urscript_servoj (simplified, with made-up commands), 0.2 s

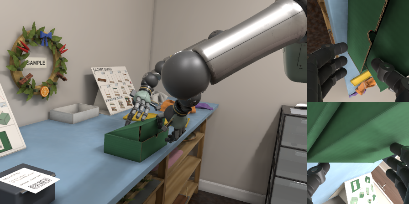R joints 81 21 -122 53 -16 48 16, 663 -49 100, -4 74 -67, -68 46 56, 89, tips 0 -54 145, 23 56 147, 0 53 146, -23 53 146. L joints 53 36 -88 112 -27 -42 -61, 503 -31 85, 47 -48 -74, 85 1 53, 37, tips 0 30 145, 23 -24 147, 0 -24 147, -23 -24 147. Torso joints 830. Base. Camera 154 953 391, 38 -91 -18, -91 -40 8
right: servoj([1.4205, 0.3682, -2.1281, 0.9285, -0.2844, 0.8412, 0.2797])
right: rq_move(75)
right: set_thumb([0.000, -0.054, 0.145])
right: set_index([0.023, 0.056, 0.147])
right: set_middle([0.000, 0.053, 0.146])
right: set_ring([-0.023, 0.053, 0.146])
left: servoj([0.9309, 0.6275, -1.5383, 1.9500, -0.4737, -0.7345, -1.0608])
left: rq_move(181)
left: set_thumb([0.000, 0.030, 0.145])
left: set_index([0.023, -0.024, 0.147])
left: set_middle([0.000, -0.024, 0.147])
left: set_ring([-0.023, -0.024, 0.147])
set_torso([0.830])
set_base([0.000, 0.000, 0.0000])

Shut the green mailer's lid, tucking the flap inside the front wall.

right: servoj([1.4213, 0.3729, -2.1396, 0.9471, -0.2718, 0.8277, 0.2500])
right: rq_move(74)
right: set_middle([0.000, 0.052, 0.146])
right: set_ring([-0.023, 0.052, 0.146])
left: servoj([0.9361, 0.6374, -1.5276, 1.9891, -0.5027, -0.7575, -1.0298])
left: rq_move(162)
left: set_thumb([0.000, 0.039, 0.146])
left: set_ring([-0.023, -0.025, 0.147])
set_base([0.000, 0.000, 0.0001])
